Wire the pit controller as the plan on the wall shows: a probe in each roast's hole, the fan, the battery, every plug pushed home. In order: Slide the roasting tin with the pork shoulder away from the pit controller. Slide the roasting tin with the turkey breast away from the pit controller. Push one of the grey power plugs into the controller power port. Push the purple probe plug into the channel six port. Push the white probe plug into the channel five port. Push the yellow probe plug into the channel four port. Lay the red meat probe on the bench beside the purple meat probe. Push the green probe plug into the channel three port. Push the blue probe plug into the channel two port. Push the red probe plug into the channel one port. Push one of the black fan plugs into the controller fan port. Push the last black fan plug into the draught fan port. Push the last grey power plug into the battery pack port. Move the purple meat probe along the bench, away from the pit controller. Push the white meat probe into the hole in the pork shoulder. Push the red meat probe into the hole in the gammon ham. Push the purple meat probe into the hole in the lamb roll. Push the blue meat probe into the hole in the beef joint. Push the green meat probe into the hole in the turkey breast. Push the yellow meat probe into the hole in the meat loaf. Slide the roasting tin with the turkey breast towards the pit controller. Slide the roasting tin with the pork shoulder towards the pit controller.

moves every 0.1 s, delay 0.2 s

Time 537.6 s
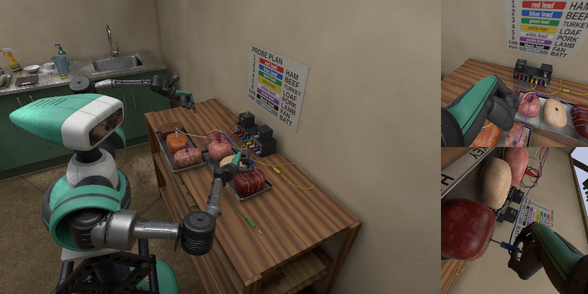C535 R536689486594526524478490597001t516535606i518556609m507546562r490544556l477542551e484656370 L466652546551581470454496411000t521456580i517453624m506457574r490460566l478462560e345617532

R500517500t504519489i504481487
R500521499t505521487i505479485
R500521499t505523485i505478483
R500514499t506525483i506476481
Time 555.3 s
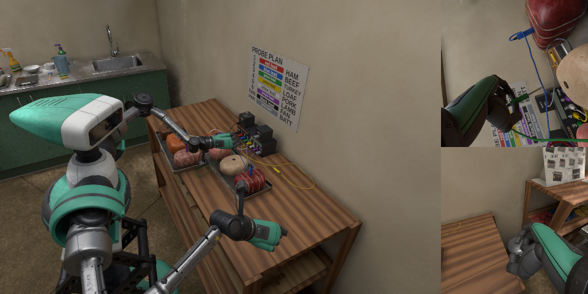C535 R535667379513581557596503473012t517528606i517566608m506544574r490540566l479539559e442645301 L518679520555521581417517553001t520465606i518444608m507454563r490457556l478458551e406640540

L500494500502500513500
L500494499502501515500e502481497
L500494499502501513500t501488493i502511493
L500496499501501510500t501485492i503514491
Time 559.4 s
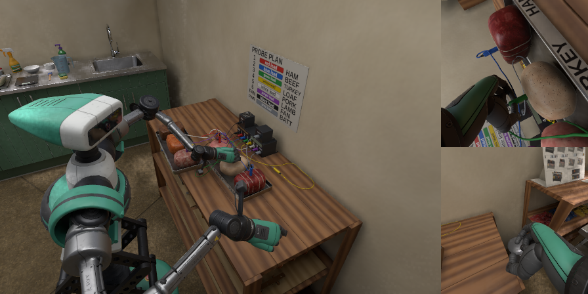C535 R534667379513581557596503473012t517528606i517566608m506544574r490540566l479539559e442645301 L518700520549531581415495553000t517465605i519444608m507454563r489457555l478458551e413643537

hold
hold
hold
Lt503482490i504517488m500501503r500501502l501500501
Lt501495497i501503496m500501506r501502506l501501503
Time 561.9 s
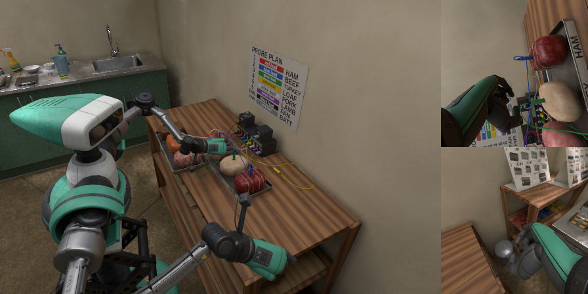C535 R535657353525580554589504454012t517528606i517566608m506544574r490540566l479539559e429640296 L506681505537556574407518533012t517472607i517434607m507456574r490460566l479461559e409637538

L498476505483490496500
L497479506483491496500
L497476508483491496500
L495478509484491496500
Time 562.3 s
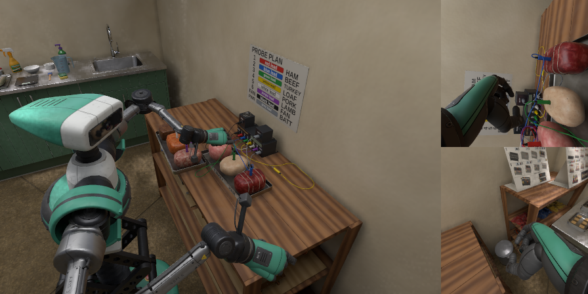C535 R535657353525580554589504454012t517528606i517566608m506544574r490540566l479539559e429641296 L505673506531571563405529515012t517472607i517434607m507456574r490460566l479461559e406635539

L494479510484490496500
L493481511483490496500e488496504
L492483514483490496500e483496504
L491485516483491496500
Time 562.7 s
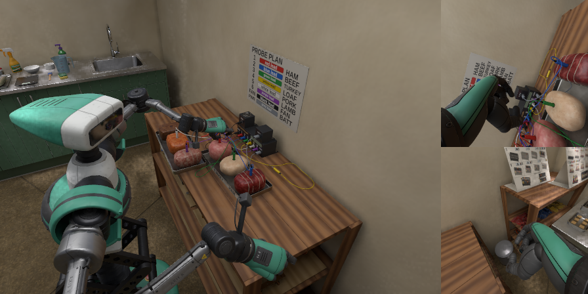C535 R535657353525580554589504454012t517528606i517566608m506544574r490540566l479539559e429641296 L503665510528582549406535494012t517472607i517434607m507456574r490460566l479461559e402634541

L489489518483491497500
L488490519484491496500
L488493519484490496500
L487496519483490496500
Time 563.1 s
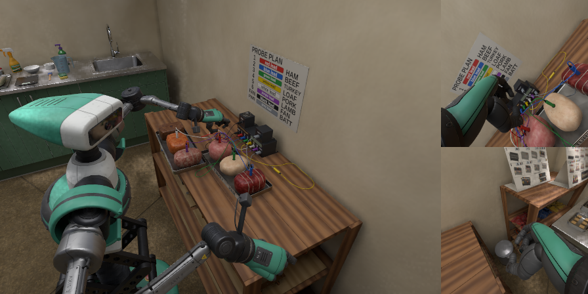C535 R535657354525580554589504454012t517528606i517566608m506544574r490540566l479539559e429641296 L498660516527591532410536474012t517472607i517434607m507456574r490460566l479461559e393635543

L487498520483491497500
L487499521484491497500
L487500521484491496500
L487500520483490496500
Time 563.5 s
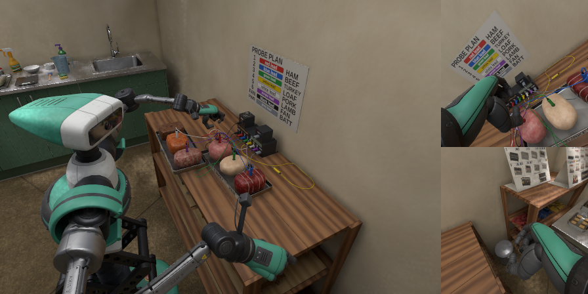C535 R535657353525580554589504454012t517528606i517566608m506544574r490540566l479539559e429641296 L493659523529595514417532454012t517472607i517434607m507456574r490460566l479461559e384637545

L487500520483490496500
L487500520483491496500
L487500520484491496500
L487500520484491496500
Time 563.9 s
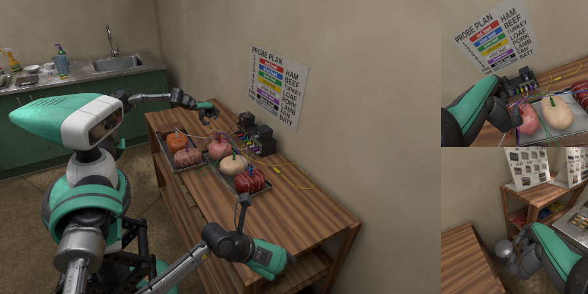C535 R535657353525580554589504454012t517528606i517566608m506544574r490540566l479539559e429641296 L488659531534594495426523437012t517472607i517434607m507456574r490460566l479461559e375640546

L487500520483490496500
L486500520483490497500
L486500519483491497500
L487501519484491496500
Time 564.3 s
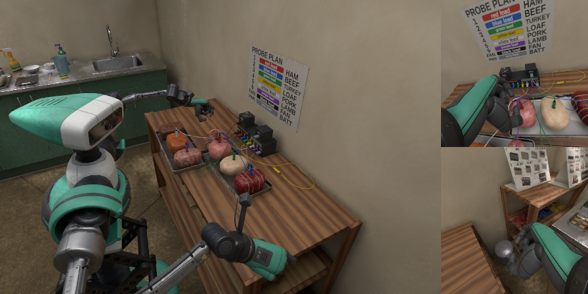C535 R535657354525580554589504454012t517528606i517566608m506544574r490540566l479539559e429641296 L483659538541589479437511423012t517472607i517434607m507456574r490460566l479461559e367642545

L489501516487493497500
L492501512490495498500
L496500506494497499500
hold
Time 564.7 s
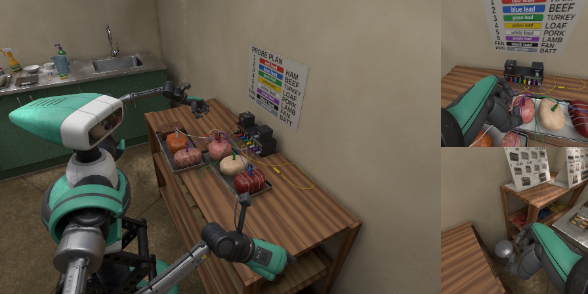C535 R535657354525580554589503454012t517528606i517566608m506544574r490540566l479539559e429641296 L479659545547582467445498417012t517472607i517434607m507456574r490460566l479461559e360644544

hold
hold
hold
B500500503
B502502510
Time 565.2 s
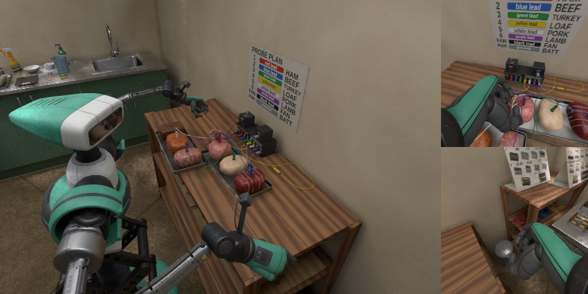C535 R535657353525580554589503454012t517528606i517566608m506544574r490540566l479539559e429641296 L479659545548581466446496416012t517472607i517434607m507456574r490460566l479461559e360644544

B504504520
B505507532
B506509543
B508512553
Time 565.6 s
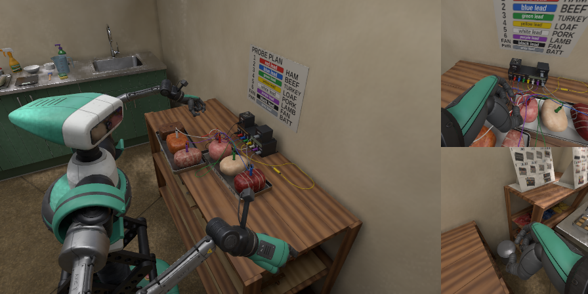C535 R539657363522580555591504458012t517528606i517566608m506544574r490540566l479539559e436641301 L473659551549581468450496413012t517472607i517434607m507456574r490460566l479461559e354644544

B510513561
B511515569
B511516576
B512517581
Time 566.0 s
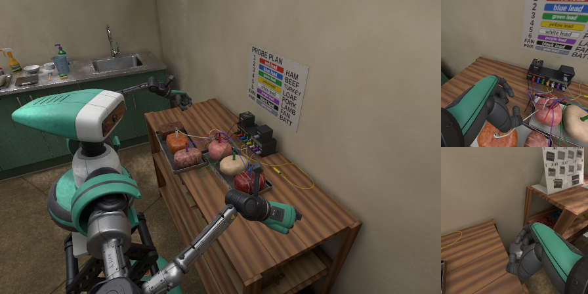C535 R547657395513580558597504474012t517528606i517566608m506544574r490540566l479539559e457641317 L451659570554581477466496406012t517472607i517434607m507456574r490460566l479461559e335644543

B512518584
B513519585
B512519585
B512518583
